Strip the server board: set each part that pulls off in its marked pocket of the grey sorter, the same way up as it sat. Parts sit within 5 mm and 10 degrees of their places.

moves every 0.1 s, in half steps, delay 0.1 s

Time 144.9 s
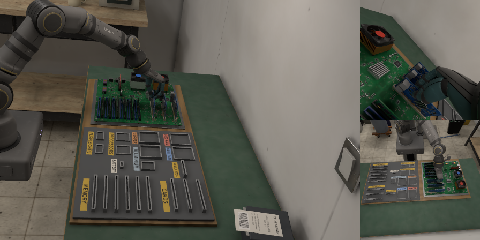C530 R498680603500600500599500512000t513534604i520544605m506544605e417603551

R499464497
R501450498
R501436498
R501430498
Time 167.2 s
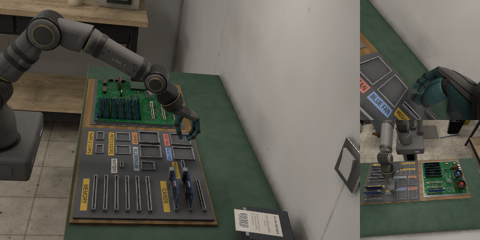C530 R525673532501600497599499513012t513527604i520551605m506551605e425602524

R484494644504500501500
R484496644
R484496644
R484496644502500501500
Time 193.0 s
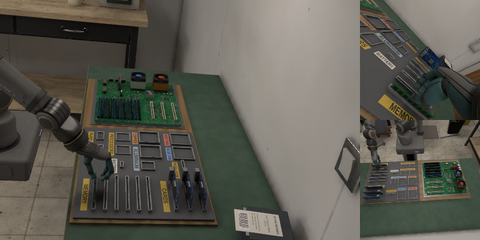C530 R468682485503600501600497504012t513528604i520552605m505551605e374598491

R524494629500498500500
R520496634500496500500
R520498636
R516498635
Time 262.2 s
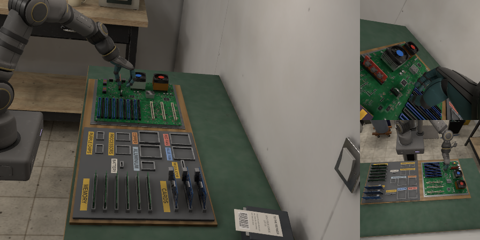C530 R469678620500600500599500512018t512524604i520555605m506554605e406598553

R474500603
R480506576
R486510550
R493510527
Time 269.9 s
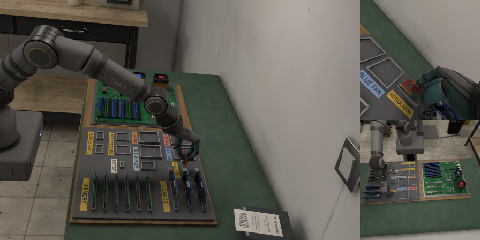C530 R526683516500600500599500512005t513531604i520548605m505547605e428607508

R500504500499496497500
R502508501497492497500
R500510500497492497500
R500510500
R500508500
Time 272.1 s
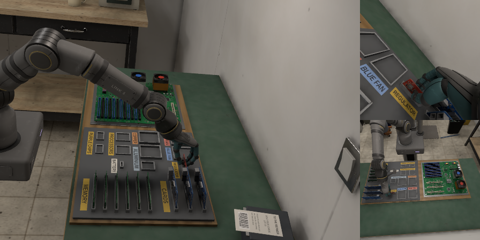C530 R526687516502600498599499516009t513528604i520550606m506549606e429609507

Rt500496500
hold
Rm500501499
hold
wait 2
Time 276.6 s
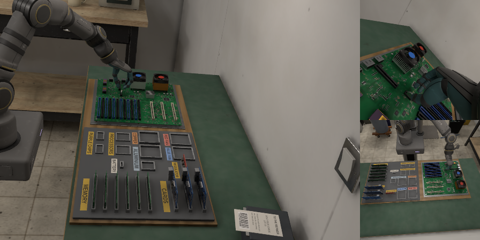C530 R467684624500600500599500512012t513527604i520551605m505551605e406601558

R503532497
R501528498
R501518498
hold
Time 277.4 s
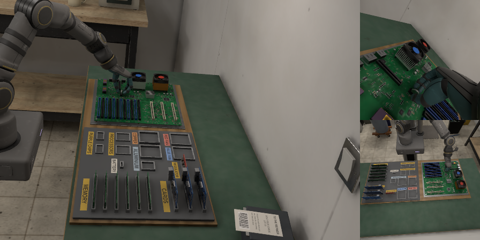C530 R467689624500600500599500512011t513528604i520551605m505551605e406602560

Rt500505500i500495500m500494500
Rt500505500i500495500m500494500
Rt500505500i500495500m500499499
Rt500503499i500499499m500497498
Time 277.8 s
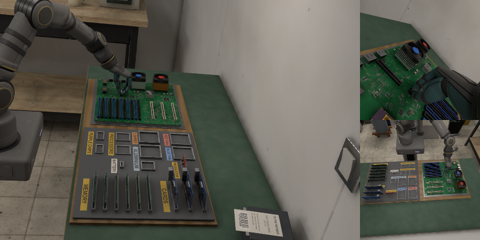C530 R467689624500600500599500512001t513532605i520546606m505546606e406602560

Rt501508496i499497498m499495497
Rt501513494i498495497m499492496
Rt501514494i498494497
hold
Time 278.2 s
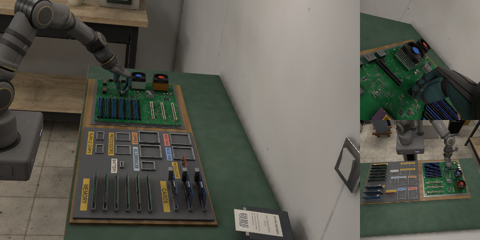C530 R467689624500600500599500512000t513534604i520545605m505545606e406602560

Rt502513495
Ri499495498
R501494498
R501490498
R501484498
R501482498
R501476498
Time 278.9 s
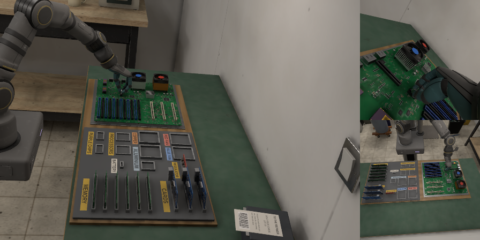C530 R467688624500600500599500512000t513534604i520545605m505545605e406602559

R501470498
hold
R501486498
hold
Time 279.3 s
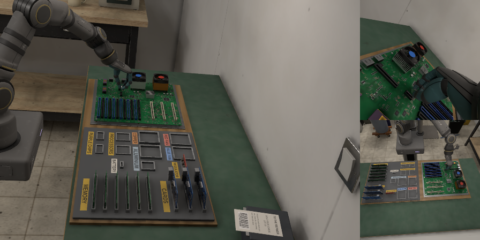C530 R467685624500600500599500512000t513534604i520545605m505545605e406601558

hold
R501498498
hold
R502498486t501510497i499496499m500495498
R505498466t500508497m500496498
R510500436501498498500t500507498i500497499
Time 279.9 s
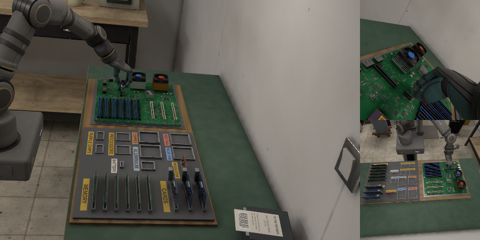C530 R467684623500600500599500512000t513534604i520546605m505545605e405601558

R513500407t500506498m500496498
R516500383t500505498m500497499
R520500366i499498499
R520502357500498500500
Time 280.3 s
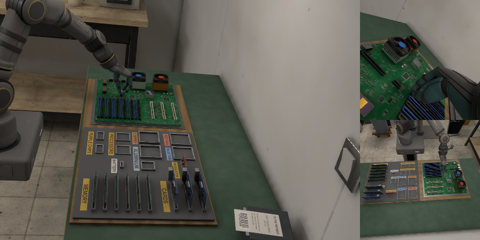C530 R469684611501600500599499513000t513533604i520545605m506545605e403596551

R520502351t500505499
R520502351499498497500t500504499
R520502351i500498500
R520502351501498498500m499498499
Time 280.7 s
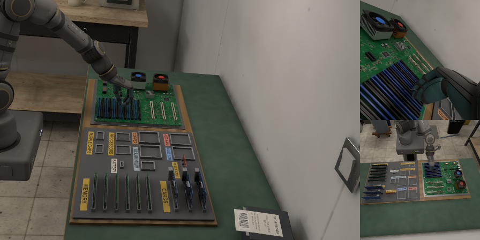C530 R472684587501600501599499514000t513533604i520546605m506545606e398591539

R520502351500498500500
R519502359
R517502373
R515502387498498499500
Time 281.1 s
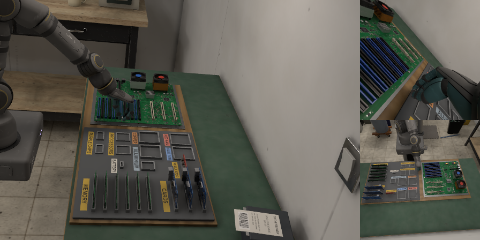C530 R475684563502600501599498515000t513533604i520546606m505545606e393589530

R514502404
R511500418
R512500428
R511500432
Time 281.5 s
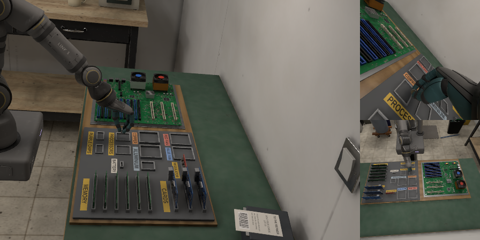C530 R476685546503600500599497516000t513533604i520546606m505545606e391588526

R512500430500498500500
R514502416
R516502396501498496500
R519502388501498496500
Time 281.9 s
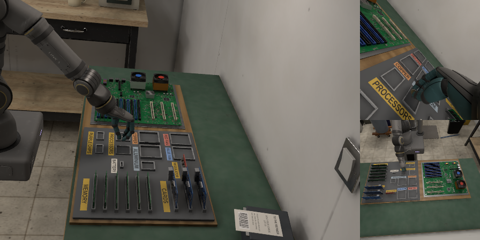C530 R478685535502600500599498516000t513533604i520546606m505545606e391588525

R518502390
R516506409499498497500
R511512432499498497500
R508514461
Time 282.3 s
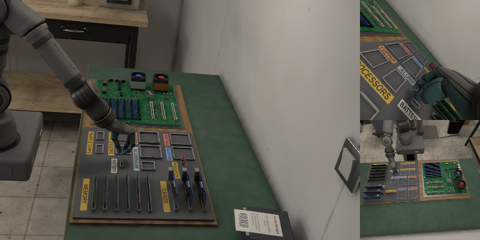C530 R480686517504600501599496517000t513533604i520546606m505545606e396589525

R504510480
hold
hold
hold
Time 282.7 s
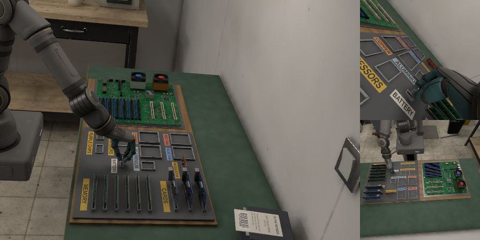C530 R481687512504600500598496517000t513533604i520546606m505545606e399590526

hold
hold
R500500500
R499500502
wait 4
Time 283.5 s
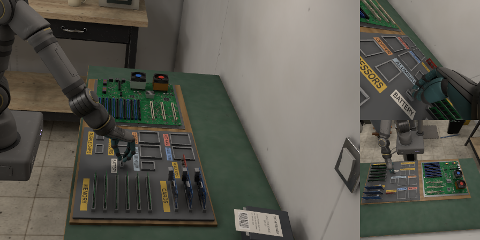C530 R481687513505600500598495517000t513533604i520546606m505545606e399590525

R501502498502498501500
R503506499502496501500
R503508499e513504511
R502508501500496500500
R500508500
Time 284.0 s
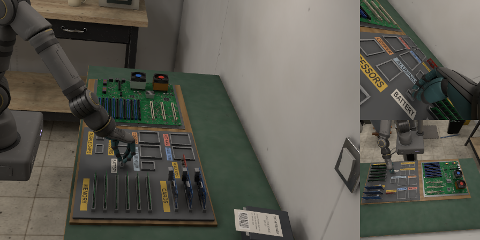C530 R481688513504600501598496519000t513533604i520546606m505545606e400590526

R500508500
R501508498
hold
R501504498
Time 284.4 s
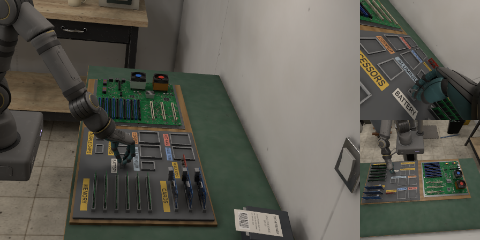C530 R481690513504600501598495520000t513533604i520546606m505545606e402590527

hold
R500502500
hold
hold
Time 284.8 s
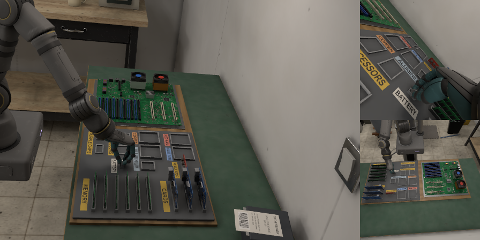C530 R481690513504600501598495520000t513533604i520546606m505545606e402590527

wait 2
R503502499
hold
Rt500503499m500499499
R500502500t500501500i500499500m500499500
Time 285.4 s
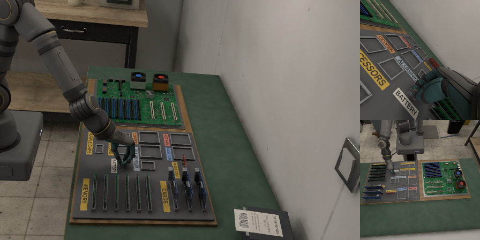C530 R481690513504600501598496520000t513533604i520546606m505545606e402591527

Rt500499500i500501500m500501500
Rt500499500i500502500m500501500
Rt500498500i500503500m500502500
Rt500497500i500503500m500503500
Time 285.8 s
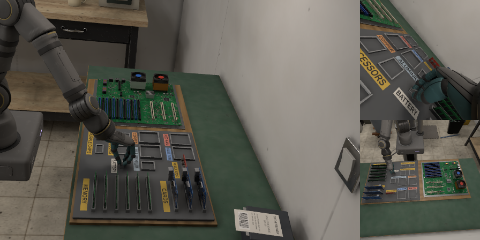C530 R481691513504600501598496520003t513532605i520547606m505546606e403591527

Rt500495500i500505500m500506500
Rt500497500
Ri500502500m500503500
hold
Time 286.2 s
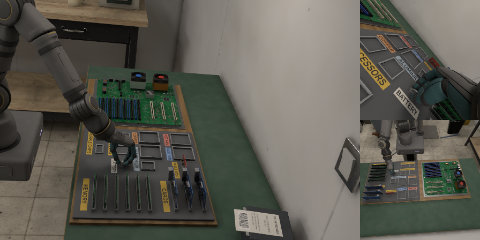C530 R481691513504600501598496520011t512528605i520551606m505551606e403591527

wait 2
R503480499
R503458499
R502438501
R500434500
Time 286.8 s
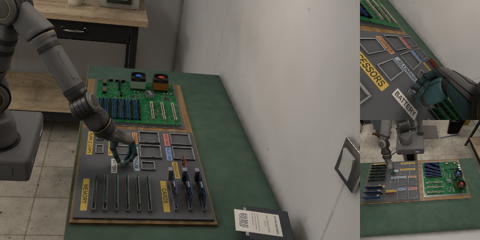C530 R481688513504600501598496520012t512528605i520552606m505552606e400590527

R500452500
R501474498
hold
hold
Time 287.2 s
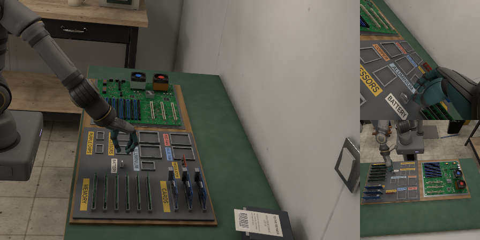C530 R481680513505600501598495520012t512527605i520552606m505552606e393588523

hold
hold
B499503500
B498514500
B496529500
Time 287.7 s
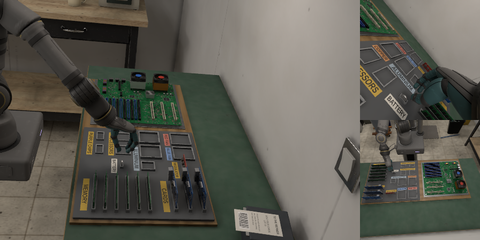C530 R481679513504600501598496520012t512527605i520552606m505552606e393588524

B494543499
B492553499
B492559500
B492559500
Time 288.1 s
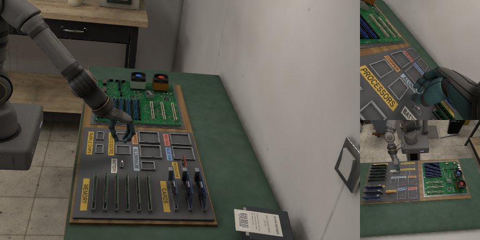C530 R477679528504600501598496520012t512527605i520552606m505552606e389588539

B492555499
B493546499
B495534500
B497518500
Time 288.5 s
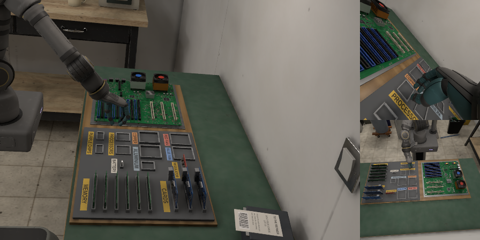C530 R470679551504600501598495519012t512527605i520552606m505552606e383588561

hold
hold
hold
hold
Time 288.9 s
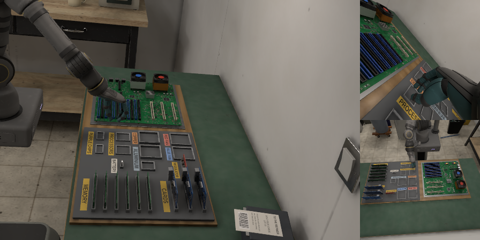C530 R469679554504600501598495519012t512527605i520552606m505552606e381588565

hold
hold
R501500503i500499500m500499500
R496500520t500495500i500505500m500505500
R492502544t500493500i500507500m500507500
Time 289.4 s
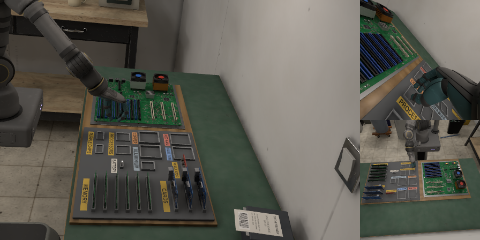C530 R469679555504600501598495519012t512527605i520551606m505552606e381588565

R485504575499502502500t500493500
R479506598499504502500
R474508616499504502500
R471508625499504502500
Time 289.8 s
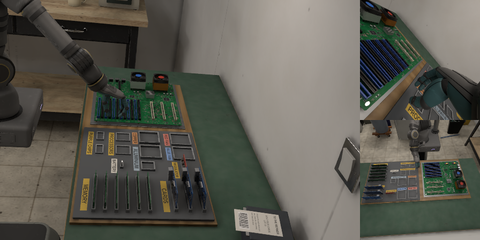C530 R468680563504600501598496519025t512521605i520558606m505558606e378588564

R470506629
R467506630501504503500
R466506634501504503500
R462508639501504503500
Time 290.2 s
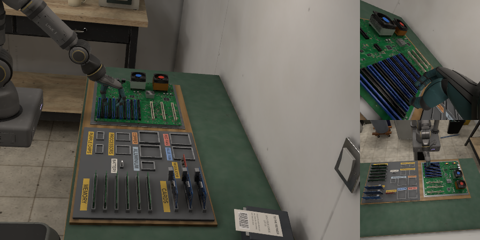C530 R463681585502600500599498516026t512520605i520558606m505559606e375588567

R459510642501504503500
R459510642502504501500
R462510633502504501500
R465508617502504501500
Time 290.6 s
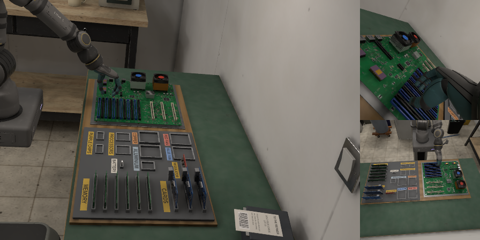C530 R456683608501600499599499514026t512520605i520558606m505559606e376588572

R473510590
R480514563
R489514536
R495510517
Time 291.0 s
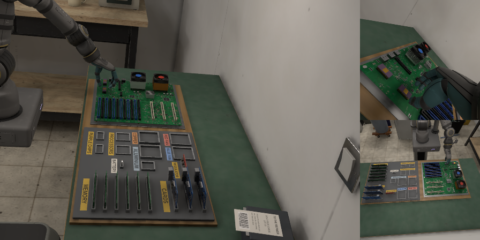C530 R451685625500600500599500512026t512520605i520558606m505559606e384589574

hold
hold
hold
hold
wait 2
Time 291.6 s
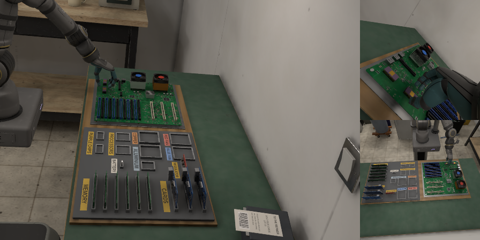C530 R451686627500600500599500512026t512520605i520558606m505559606e386590574

hold
R503510497
R503518499t500502500i500498500m500498500
R501526498499502502500
R501524498
R501516498
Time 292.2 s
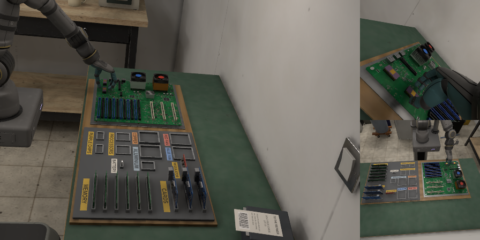C530 R451688627500600500599500512024t512521605i520557606m505558606e388590575

hold
hold
Rt500503500i500496500m500496500
Rt500505500i500494500m500494500
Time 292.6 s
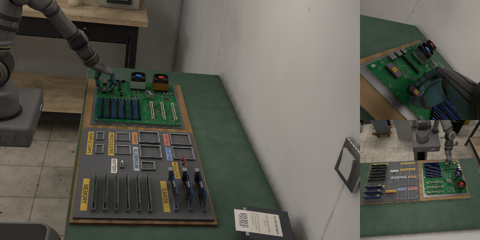C530 R451690627500600500599500512023t512522605i520557606m505557606e390591575

Rt500505500i500494500m500494500
Rt500505500i500493500m500493500
Rt500505500i500498499m500498499
Rt500504499i499497499m500497498
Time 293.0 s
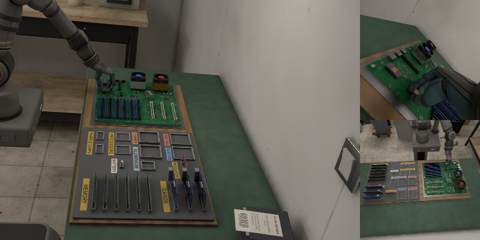C530 R451690627500600500599500512013t513526605i520551606m505552606e390591575

Rt501510496i498494497m500494496
Rt502516494i498491497m500491496
Rt502516494i498490497
R501496498
R501492498i499491497
R501486498m499491496
